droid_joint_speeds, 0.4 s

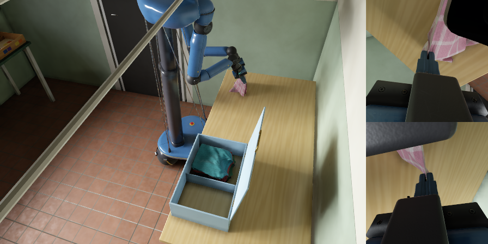R joints -8 -19 122 -10 -79 -67, 407 -211 153, 43 -12 -89, 86 -24 45, 2. L joints -45 7 95 -12 -79 -60, 451 -92 140, 41 -12 -90, -87 24 -43, 2. Torso joints 787. Base. Camera -510 -1739 1469, 18 69 -70, 95 -32 -7

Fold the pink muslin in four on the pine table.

[0.17, 0.32, -0.55, 0.10, 0.15, -0.14, 0.98, 0.11, 0.26, -0.61, 0.06, 0.31, -0.05, 1.00, 0.000, 0.000, 0.000, 0.000]
